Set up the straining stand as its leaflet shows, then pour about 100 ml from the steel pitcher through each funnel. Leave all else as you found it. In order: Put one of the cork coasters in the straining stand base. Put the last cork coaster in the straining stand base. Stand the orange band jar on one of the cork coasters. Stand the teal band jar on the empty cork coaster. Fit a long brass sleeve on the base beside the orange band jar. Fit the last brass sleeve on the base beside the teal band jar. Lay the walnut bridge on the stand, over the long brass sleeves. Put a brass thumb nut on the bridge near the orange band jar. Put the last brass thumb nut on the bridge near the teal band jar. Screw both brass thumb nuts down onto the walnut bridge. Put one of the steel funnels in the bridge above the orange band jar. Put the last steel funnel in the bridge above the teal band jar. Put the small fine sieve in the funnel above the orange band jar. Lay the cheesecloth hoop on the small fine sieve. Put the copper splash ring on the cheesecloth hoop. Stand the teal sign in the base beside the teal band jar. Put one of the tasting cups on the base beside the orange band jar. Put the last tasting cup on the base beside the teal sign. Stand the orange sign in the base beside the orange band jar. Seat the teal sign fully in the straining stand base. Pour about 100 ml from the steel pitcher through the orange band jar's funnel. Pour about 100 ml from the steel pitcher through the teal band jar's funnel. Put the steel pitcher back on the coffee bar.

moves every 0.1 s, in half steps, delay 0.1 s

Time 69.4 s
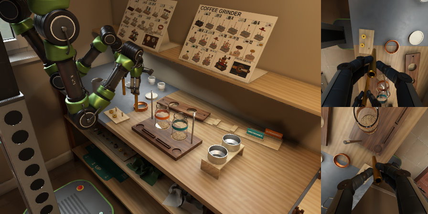C531 R471641523497600497475496403004t500490645i512510647m488512646e416641469 L451632555497600498579503561004t500510645i512489646m488489646e376630543

R612450408502554489500 L618428421498514501500
R614450412504552488500 L609432425498514501500
R617448415504550488500 L595440434498512501500
R617446419503548491500 L574454449500510500500
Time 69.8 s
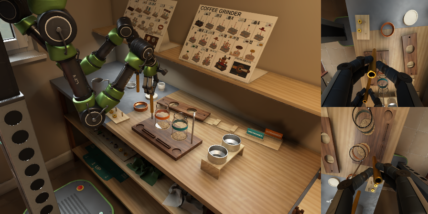C531 R488633509501600499449500414004t500490645i512510647m488512646e424640470 L470622543495600498583505555004t500510645i512489646m488489646e391620539

R618444421504546495500 L551466465
R619444426503542501500 L529480482499504498500
R617444427500538504500 L511488491
R607448433499532506500
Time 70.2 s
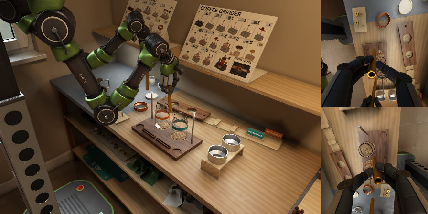C531 R512623494503600502425503433004t500490645i512510647m488512646e445633470 L481615535494600498586506551004t500510645i512489646m488489646e400610535

R592452443498528504500
R571462454497522502500
R547472465498516501500 L496498500
R525484479498510501500
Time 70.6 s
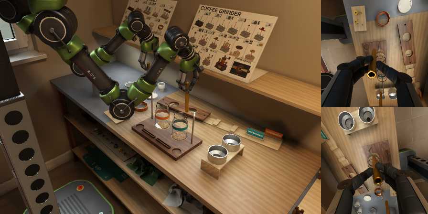C531 R527617485500600500416500445004t500490645i512510647m488512646e457627469 L482615535495600498586506551004t500510645i512489646m488489646e400610535

R508490490
R501494497
hold
hold
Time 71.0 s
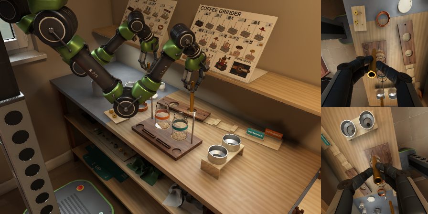C531 R531615482500600500414499449004t500490645i512510647m488512646e460625468 L481615535495600498586506551004t500510645i512489646m488489646e400610535

Rt500509496m500491496
hold
R495498503 L496496500
hold
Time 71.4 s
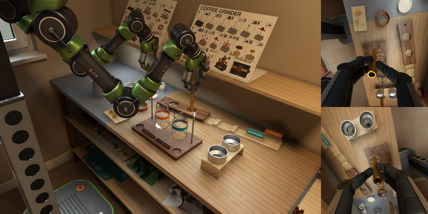C531 R531615482500600500414499449004t500490645i512510647m488512646e460625468 L481615535495600498586506551004t500510645i512489646m488489646e400610535

hold
hold
hold
hold
L499498503
